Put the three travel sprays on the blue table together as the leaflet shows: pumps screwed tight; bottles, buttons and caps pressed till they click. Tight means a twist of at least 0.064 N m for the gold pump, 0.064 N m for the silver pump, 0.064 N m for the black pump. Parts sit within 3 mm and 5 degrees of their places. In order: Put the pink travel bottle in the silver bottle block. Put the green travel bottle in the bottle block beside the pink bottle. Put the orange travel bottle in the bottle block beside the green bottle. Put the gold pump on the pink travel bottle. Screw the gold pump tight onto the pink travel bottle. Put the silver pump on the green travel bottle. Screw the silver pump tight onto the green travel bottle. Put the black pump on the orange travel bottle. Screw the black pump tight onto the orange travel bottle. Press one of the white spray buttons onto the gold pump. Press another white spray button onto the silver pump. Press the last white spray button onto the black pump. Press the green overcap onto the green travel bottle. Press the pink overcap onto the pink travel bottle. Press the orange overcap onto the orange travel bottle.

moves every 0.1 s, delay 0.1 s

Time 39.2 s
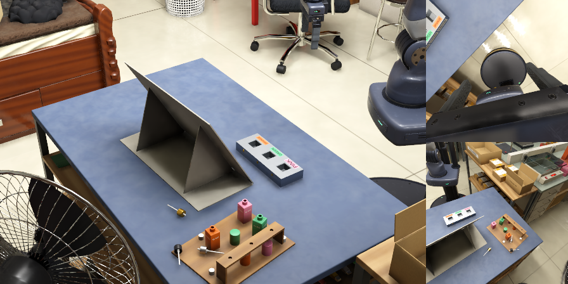C535 R572722704499600500488500599110e653640705

hold
B502501504
B507504515
R500500500 B513507529
B519511542
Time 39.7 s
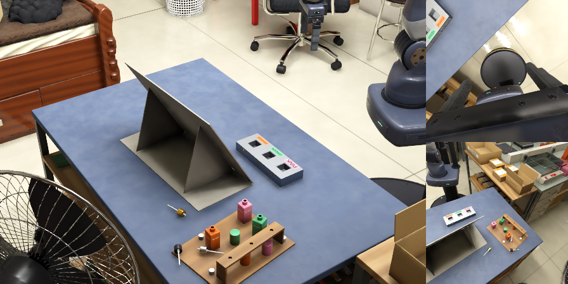C535 R571722700499600500485500599110e652640704

B525514553
B529517562
B531519568
B532519572
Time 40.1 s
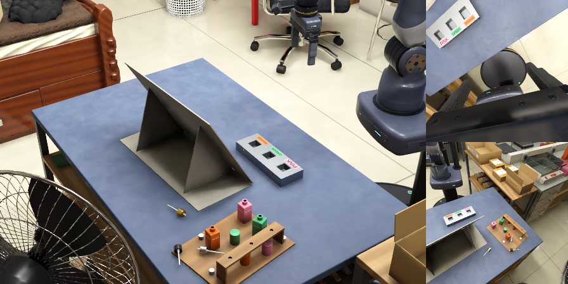C535 R563722674499600500468500595110e644640694

B532519572
B531519568
B528517563
B524514555
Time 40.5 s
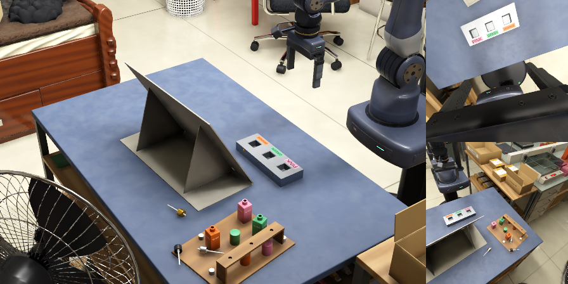C535 R560722642499600500449500586110e635640678

B520511543
B514508529
B507504515
hold
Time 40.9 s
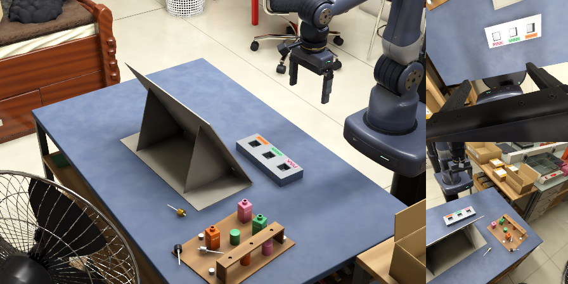C535 R562722623499600500439500579110e631640667

hold
hold
hold
R492508491500500500460
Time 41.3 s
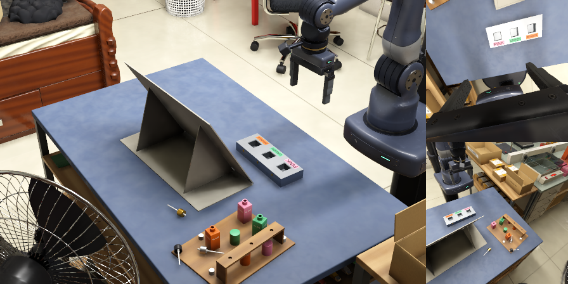C535 R562722624499600500439500579110e631640666

R483516480500501500460
R476522472500501500460
R474524469500501500460
R472526468500501500460
